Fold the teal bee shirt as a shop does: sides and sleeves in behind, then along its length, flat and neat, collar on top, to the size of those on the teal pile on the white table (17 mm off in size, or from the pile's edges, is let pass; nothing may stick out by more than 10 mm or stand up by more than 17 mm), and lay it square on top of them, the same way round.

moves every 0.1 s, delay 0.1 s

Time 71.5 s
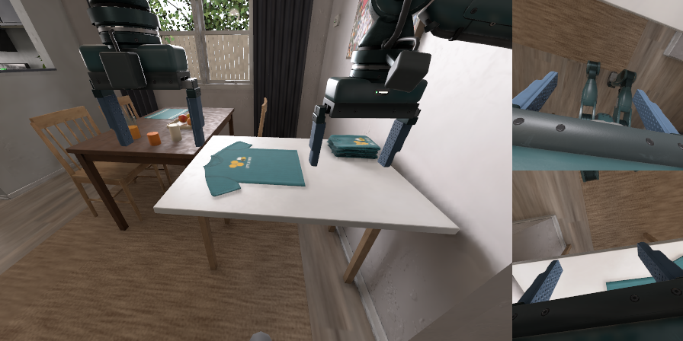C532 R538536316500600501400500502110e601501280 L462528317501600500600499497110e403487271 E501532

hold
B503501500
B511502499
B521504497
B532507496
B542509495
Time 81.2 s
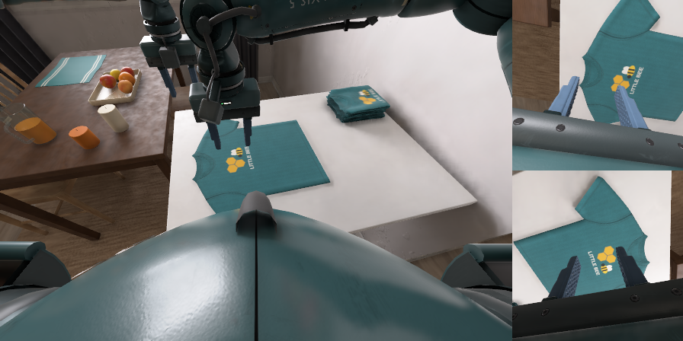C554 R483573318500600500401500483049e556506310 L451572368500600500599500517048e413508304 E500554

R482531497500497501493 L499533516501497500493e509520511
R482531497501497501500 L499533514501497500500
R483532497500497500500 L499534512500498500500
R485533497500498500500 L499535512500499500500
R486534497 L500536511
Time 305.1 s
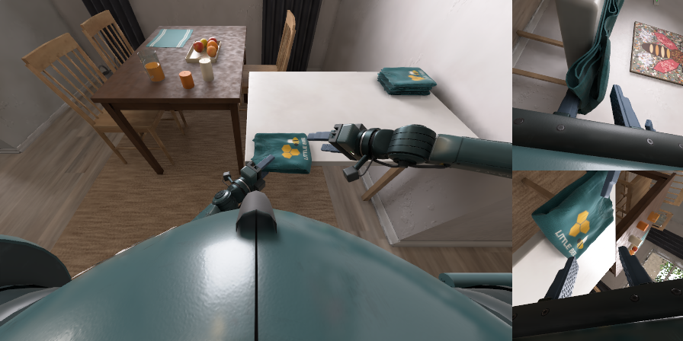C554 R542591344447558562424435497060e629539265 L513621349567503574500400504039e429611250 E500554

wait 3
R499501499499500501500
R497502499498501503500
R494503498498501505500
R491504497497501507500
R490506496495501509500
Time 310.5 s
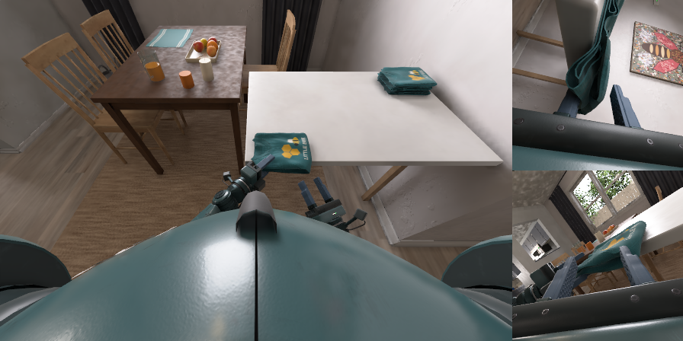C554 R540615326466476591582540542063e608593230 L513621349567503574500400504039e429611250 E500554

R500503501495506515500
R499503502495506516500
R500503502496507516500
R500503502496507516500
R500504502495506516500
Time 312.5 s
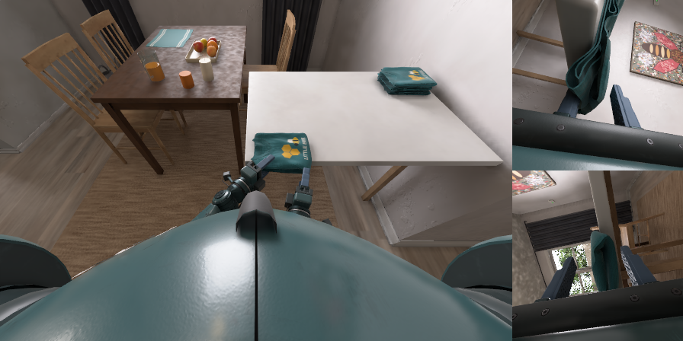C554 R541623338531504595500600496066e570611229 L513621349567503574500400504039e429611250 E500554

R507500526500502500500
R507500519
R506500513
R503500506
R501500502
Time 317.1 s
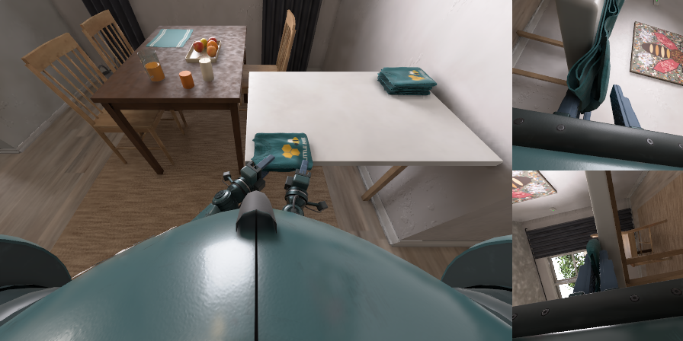C554 R544623349534504594500600496008e568612237 L513621349567503574500400504039e429611250 E500554

hold
L500501500500500500494
L500503500
L500504500500500500494
L499503500
L498503500500500500494
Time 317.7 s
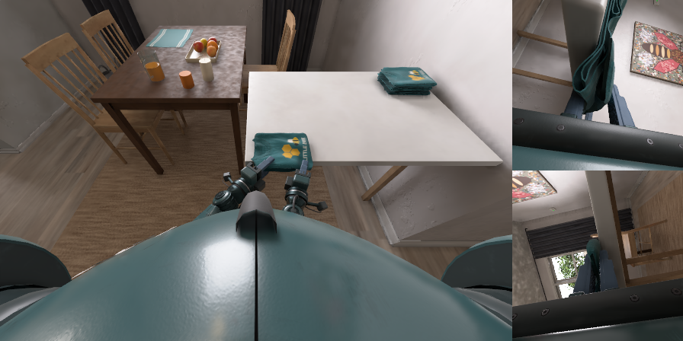C554 R544623349534504594500600496008e568612237 L513622349567503574500400504029e430611249 E500554

L497502500
L496502500500500500494
L496501500
L497501500
L497500500500500500496
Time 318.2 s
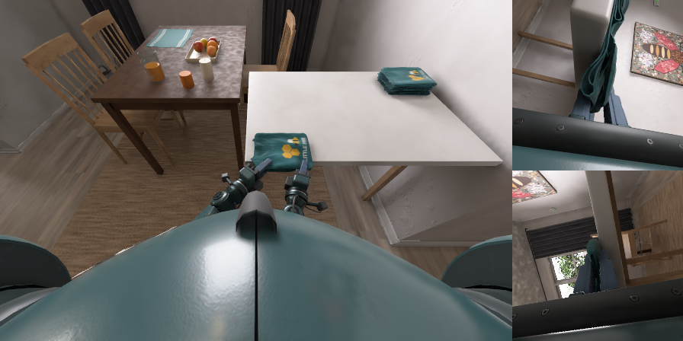C554 R544623349534504594500600496008e568612237 L511623349567503574500400504017e429611248 E500554

L497500500
L497501500
hold
hold
L500500501500500500496
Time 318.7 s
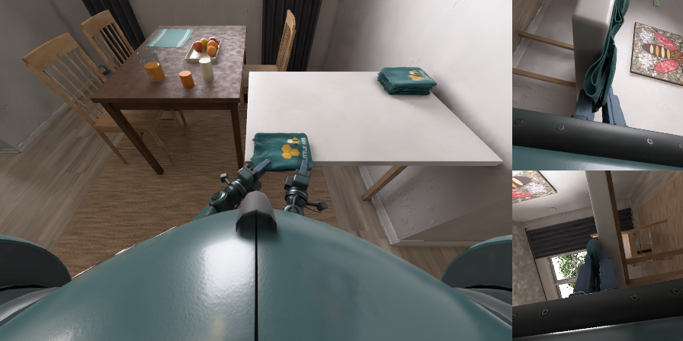C554 R544623349534504594500600496008e568612237 L510624349567503574500400504013e429611248 E500554

hold
L500499500500500500497
hold
L499500500
hold
L499500500500500500497
L500500500500500500504
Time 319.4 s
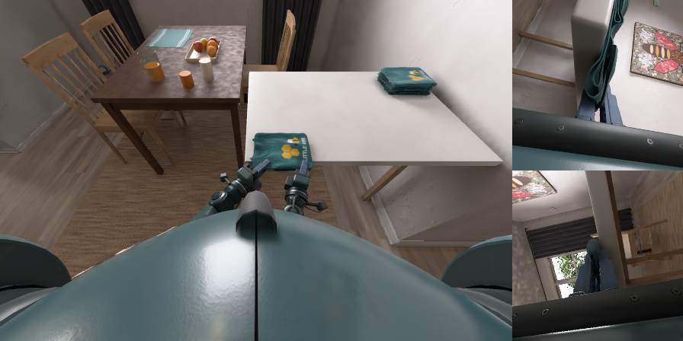C554 R544623349534504594500600496008e568612237 L510623349567503574500400504007e428611248 E500554

L500500500
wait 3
R500499500499500500500 L500498500
R500497500498500500500 L500496500498500500500
R500494500497500500500 L500494500497500500500
R500491500496500500500 L499492500496500500500
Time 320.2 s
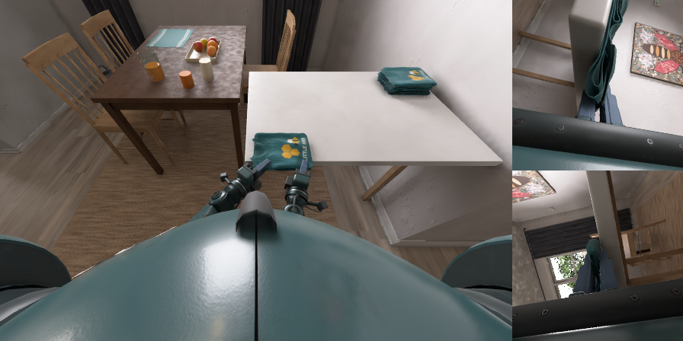C554 R543622349534506594500600494008e568612236 L510622349567504574500400506007e426610250 E500554

R500489500495500500500 L500489500495500500500
R500489501495500500500 L500489500494500500500
R500489501495500500500 L500489500495500500500e479487523
R501488500495500500500 L499489499495500500500e479485524
R501488500495500500500 L499488500495500500500
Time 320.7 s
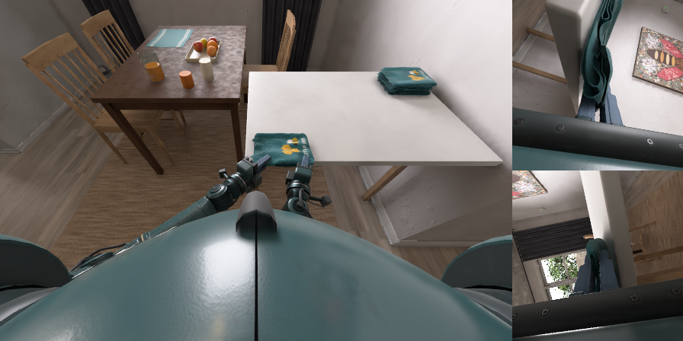C554 R543617349534514593500599485008e567612236 L510616349567511574500401514007e414604262 E500554

R500488501495500500500 L499488501495500500500
R500488503495501500500 L500488503495500500500e486482525
R500487505495500500500 L500488504495500500500e486479527
R500487506496500500500 L499487505495500500500e488478527
R500487507496500500500 L499487506495500500500e490477526
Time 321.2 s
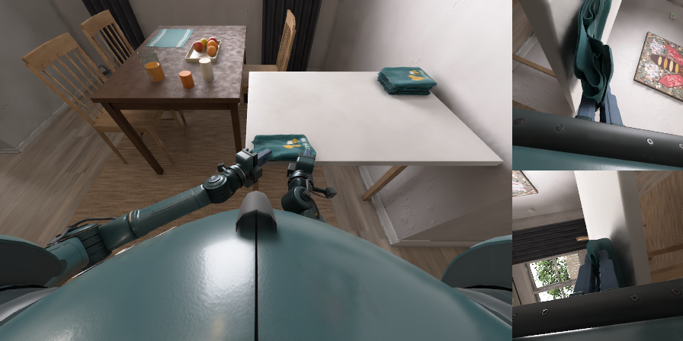C554 R543610351533523591500597475008e565612239 L510610350567518572500403524007e407594275 E500554

R500487508495500500500 L499487508496500500500e492476526
R501487508495500499500 L500487509496500500500e494476524
R501487509496500499500 L500487509495500500500e495476522
R500488509497501500500 L500488508496500500500e495472523
R500490507497501500500 L500491506497500500500e496472522
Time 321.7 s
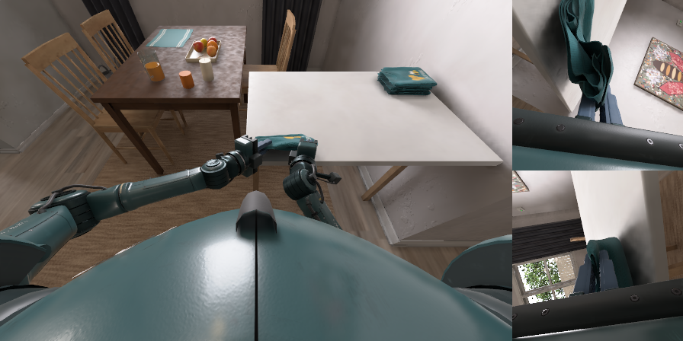C554 R543603355534530589501595468008e563612245 L510603354567523571500405531007e404584286 E500554

R500493505498500500500 L499493505498500500500e497477517
hold
hold
hold
hold
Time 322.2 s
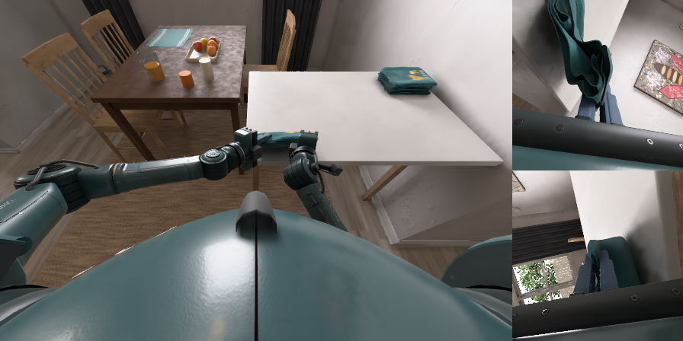C554 R543600357534532588500594466008e561612249 L510600356567525570500406534007e403574293 E500554

R501500500
hold
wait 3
R500494501498500500500 L500494501498500500500e499481511
R500488503497500500500 L500488503497500500500e499461522
R500482506496500500500 L500481506496500500500e502441530
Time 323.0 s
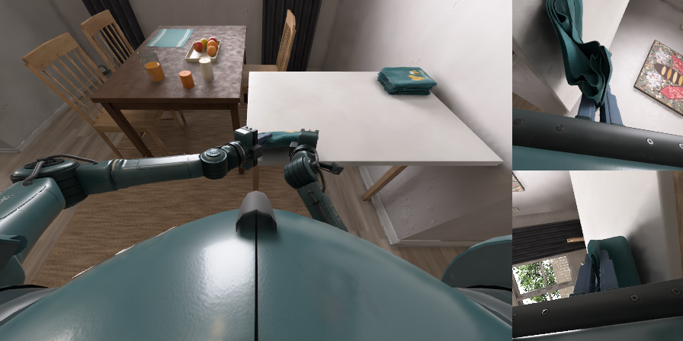C554 R543598357534534588500593464008e561612250 L511598357567526570500406535007e403572294 E500554

R500479508495500500500 L500479507495500500500e509425532
R501476510494500500500 L500477510494500500500e518416528
R501475512494500500500e494496516 L499476513493500500500e524416518
R500476515495500500500e490490530 L498476516494499501500e525427509
R500478519496499500500e492490532 L497477519497498501500e524444502
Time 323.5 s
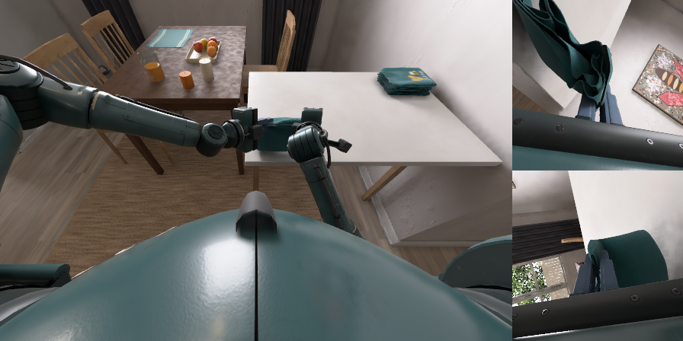C554 R543587362533542585500590456008e556609261 L511587362567532567500410544007e410534309 E500554

R500479523498498499500 L498479521498497500500e522458499
R501479526499498499500 L500479523499497500500e520467498
R501482527500498500500 L500482524499497500500e518475498
R501484530500497500500 L499484525499497500500e516482499
R501488531499497500500 L499488526499497500500e514489500
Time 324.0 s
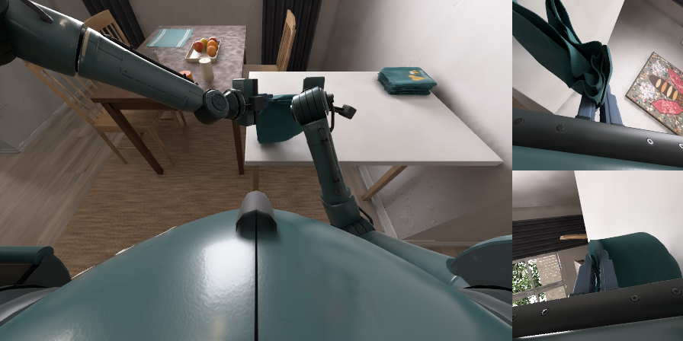C554 R543575377529544585503588453008e553600280 L510574375563534569498411546007e423509309 E500554

R500492530500497500500 L500491526499497500500e513495501
R500495529500497500500 L499494525500496500500e512499502
R500495530500497500500 L498495525500496500500e513501503
R500495531500497500500 L498497526500496500500e512502503
R499497531500497500500 L498497526500496500500e512504503
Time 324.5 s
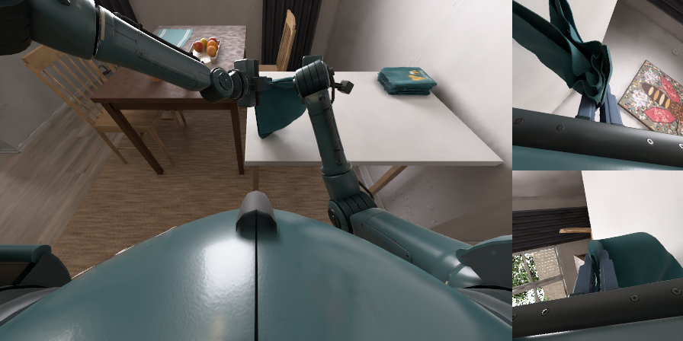C554 R543571392525545586505588452008e553593289 L510571388559535573495412546007e429508309 E500554

R499497531501496500500 L497498526500496500500e511507504
R498497531501496500500 L496498527500496500500e511508504
R498498532500497500500 L496499527500497500500e511509504
R497499532500497499500 L495499528500497500500e511512505
R497499532500497499500 L496500527500496500500
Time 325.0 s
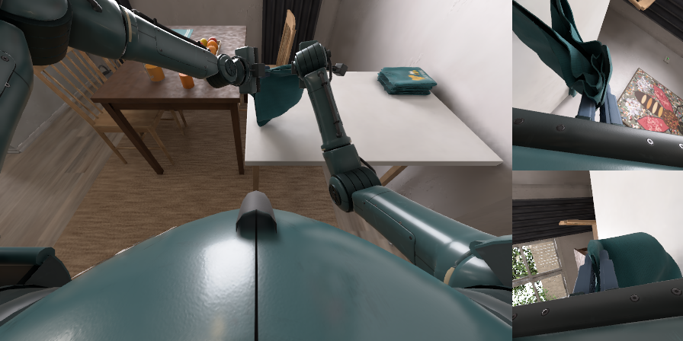C554 R541569411518545587509588453008e552581300 L509569405554534577492411546007e437513312 E500554

R498500530500497500500 L496501525500496500500
R499500525501497500500 L496501521499497500500
R499501519 L497501516500498500500
R500501511500499500500 L498501509
R501501505 L498502503500499500500
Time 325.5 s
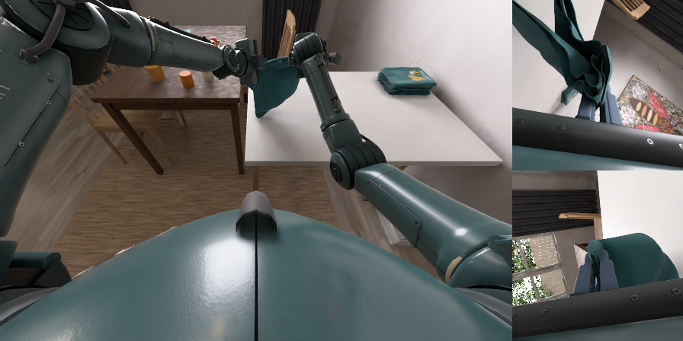C554 R539569422515544588511588454008e551572306 L507568414551534579490411545007e441519314 E500554

R502501501
L499501500
hold
hold
hold
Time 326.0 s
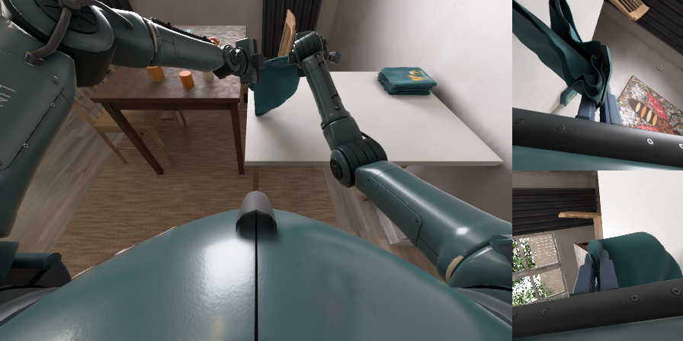C554 R539569423514545588511588454008e550571306 L507568415550534579489411545007e442520314 E500554

hold
hold
hold
hold
hold
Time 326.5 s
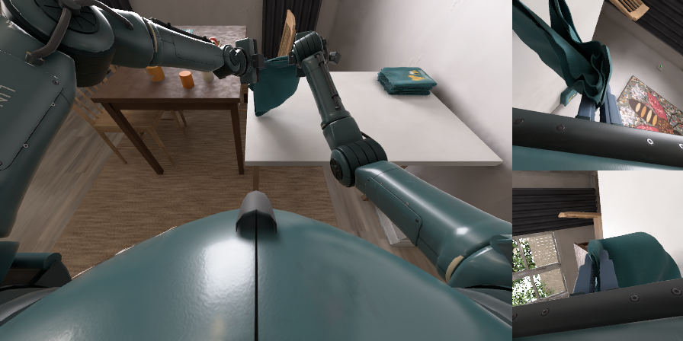C554 R539569423514545588511588454008e550571306 L507568415550534579489411545007e442520314 E500554

hold
hold
hold
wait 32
L499502498
R502502495 L499503495500501500500
